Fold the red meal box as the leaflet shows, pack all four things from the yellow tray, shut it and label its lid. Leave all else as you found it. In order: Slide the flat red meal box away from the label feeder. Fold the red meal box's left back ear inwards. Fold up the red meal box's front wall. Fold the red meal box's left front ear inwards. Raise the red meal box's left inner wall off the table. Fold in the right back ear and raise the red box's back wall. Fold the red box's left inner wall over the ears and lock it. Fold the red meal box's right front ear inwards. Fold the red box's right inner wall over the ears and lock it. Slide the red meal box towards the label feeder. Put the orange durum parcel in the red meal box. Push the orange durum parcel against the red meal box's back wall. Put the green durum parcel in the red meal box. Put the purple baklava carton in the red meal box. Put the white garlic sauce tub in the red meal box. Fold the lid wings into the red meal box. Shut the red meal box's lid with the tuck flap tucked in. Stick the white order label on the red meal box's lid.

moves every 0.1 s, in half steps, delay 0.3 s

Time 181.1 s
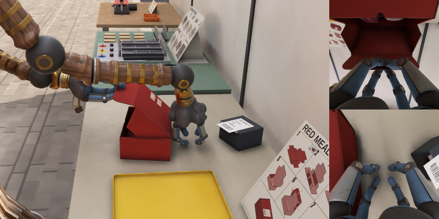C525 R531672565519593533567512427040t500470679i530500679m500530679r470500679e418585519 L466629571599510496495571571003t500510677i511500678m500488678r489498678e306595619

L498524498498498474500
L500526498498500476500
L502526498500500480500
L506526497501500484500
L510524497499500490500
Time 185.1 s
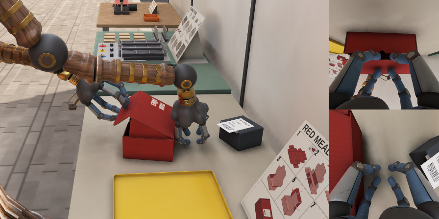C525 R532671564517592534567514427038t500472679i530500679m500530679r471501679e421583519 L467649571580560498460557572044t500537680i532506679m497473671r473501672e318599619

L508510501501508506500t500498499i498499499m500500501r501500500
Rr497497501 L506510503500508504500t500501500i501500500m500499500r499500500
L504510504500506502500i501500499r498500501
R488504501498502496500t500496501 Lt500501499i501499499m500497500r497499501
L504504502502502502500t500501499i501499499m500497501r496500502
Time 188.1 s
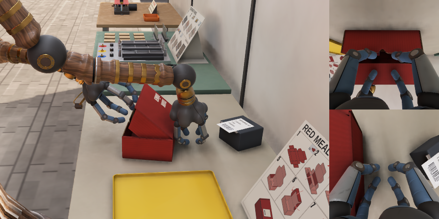C525 R532671564518592534567514427041t500469680i530500679m500530679r470500679e419584519 L472649572580560493464557574069t500543679i543500679m500455679r454500679e321599620

Rt500500499 L484524499501500508500m500497500r503500500
L486524499501500510500m501497501r504500500
Rr499498501 L488524499501500512500
L488524499501500514500
Rr499499501 L490522501501500514500m501499500
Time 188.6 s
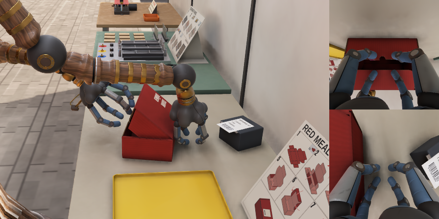C525 R532671564518593534567514427039t500471679i530500679m500530679r471500679e419584519 L468655572576565493461554574070t500543679i543500679m498453678r455500679e320599620

L492514501501500510500m501499500
L494508501501500506500
Rt500499501
hold
Rr500500499 Lm499500500
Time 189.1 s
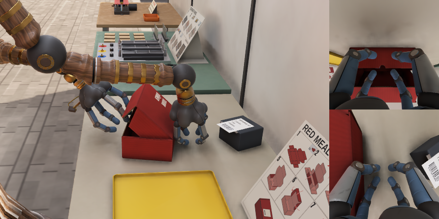C525 R531672564518593533567514427039t500471678i530500679m500530679r470499680e419584519 L465660572569572493455549575071t500543679i543500679m500452679r457500679e322600620

Rt500499500 Lm499501500
R496504500r500500499 L488498501t500505500i505500499m499495500r495500500
R500504496 L460492506t500506500i506500499m499493500r494500500
R503502494 L439478510502500504500t500504500i504500500m500496500r496500500
L443454509503500510500t500507500i508500500m500494500r493500500
Rt500501500 L460430506502498518500m500496500r494500500
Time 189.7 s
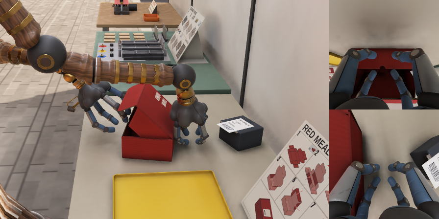C525 R532672564518593533567514427041t500470679i530500679m500530679r470499679e419584519 L463660573568573493455549575076t500546679i545500679m500450679r455500679e321599620

L482410504502498526500m500498500
L500402502503500532500m500502500
L522410500503500534500
L540422496503500534500r499500500
L556436495503500532500
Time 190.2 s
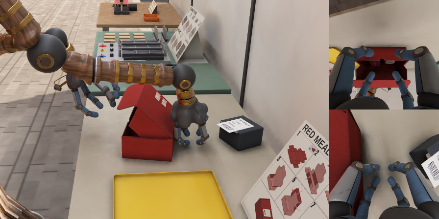C525 R532672564519593533566513426040t500470679i530500679m500530679r470499678e419584519 L452643575556583495448540576091t500554679i553500679m500443679r447500679e316598622

Rt500500499 L570448494503500530500
L580464495502500524500
L590482494501500516500
L582502493501500510500t500499500i498500500m500503500r502500500
Rt500499501 L556518495501500506500t500495499i493500499m500507498r507500499
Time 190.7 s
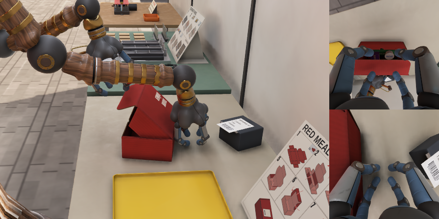C525 R532672564519593533566513426040t500471678i530500679m500530679r470499678e419584519 L465626574531595497439522576089t500554679i554500679m500446679r446500679e350602610

L530528497t500497500i497500500m500503500r503500500
L512534499500500496500t500495499i494500499m500507499r507500499
L502534500499500488500t500500501i501499501m500499501r499500501
R498498500 L496530500498500480500
L492524501498500474500t500497501i497500501m500502501r502500501
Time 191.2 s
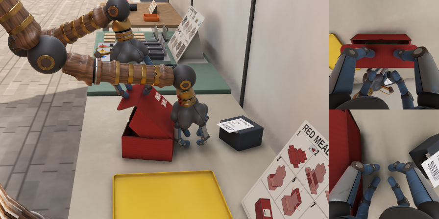C525 R532672564519593533567513426040t500470679i530500679m500530679r470499678e419584519 L481630573523597498438516577081t500550678i550501678m500450678r450500678e372599605

L492520501497500472500t500495499i494500499m500507499r507500499
L494518501497500470500t500487496i483500495m500519494r519500494
L496516500497500470500t500482493i473500490m500527489r527500489
L496514500499498472500t500490497i483499495m501515495r516501495
L496514500497498472500t500502501i497498500m501500501r501501500
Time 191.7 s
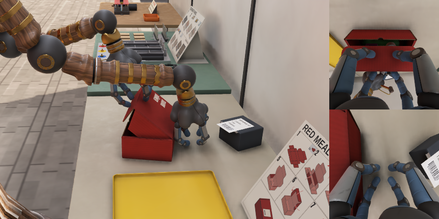C525 R532672564519593533566513426040t500470679i530500679m500530679r470499678e419584519 L481637573542591496442530576071t500546678i547500678m500455678r454500679e359602608

L496514502498500474500t500510503i508497503m501490504r490501504
L496512502498500478500t500507504i511497506m501486506r485501506
L498512500498498480500i512497506m500491504r489501505
L498512500498498482500t500501502i509497505r496500502
L496512498499500484500i506497504
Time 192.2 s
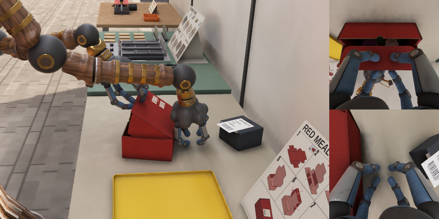C525 R532672564519593533566513426040t500470679i530500679m500530679r470499678e419584519 L481641573562578494451544575055t500540676i535502675m500465675r465500675e342602613

L492514499499500488500i504497502r501500500
L490516499499500490500t500501500i503497501m501499500r499500500
L488518499i501497500m501499500
L488518499t500502500i501497499m501498500r499501500
L488518499m502498500
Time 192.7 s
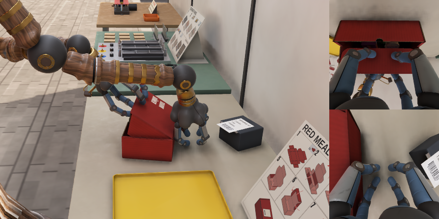C525 R532672564519593533567513426040t500470679i530500679m500530679r470499678e419584519 L480644573572569493458551575064t500542679i546501681m499458679r457500679e333602615

L488518501500498502500i500497499
L490514501500498504500i498497499
Lr501502499
L498502500i496498499m503500500
Li495498499r502503499
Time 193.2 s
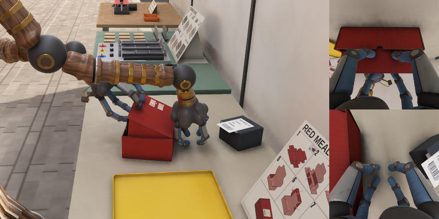C525 R532672564519593533567513426040t500470679i530500679m500530679r470499678e419584519 L477648573572569494458552574069t500544679i548500680m499455679r455499679e329601616

Li495498498m503501500
Li494498498
Li494499498r503504499
Li494499499m503502500
Li494499499
R496498498
Li494499499r503503500
Lm503502499r504503500
hold
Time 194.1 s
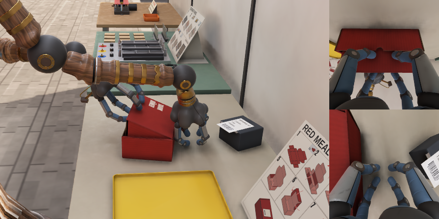C525 R532672564519593533566513426040t500470679i530500679m500530679r470499678e419584519 L477649573572569494457551575069t500544679i545500679m500455679r455500679e329601616

L498500500500500502500i496499499m501502499r503502499
L494504501502500524500t500499500m500502500r503501499
L488506501504500548500m500503500
Rt500499500 L486514499505500554500i499500500
L486526499505500550500i502501500
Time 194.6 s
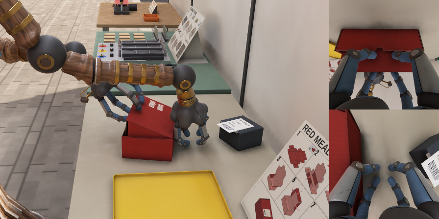C525 R532672564519593533566513426040t500470679i530500679m500530679r470499678e419584519 L477649573571570494457551575068t500544679i543500679m501456679r456500679e329601616

L490530499503500538500i502501501m501503499
L492526499502500524500r502501500
R498496500 L494522501501500514500
R500492500t500501500i498500500 L494516501501500508500t500501500i501500500m501501499r501501500
R508476495i497500499m500498500r502501500 L496492500500500504500t500503500i503500500m500498500r498501500
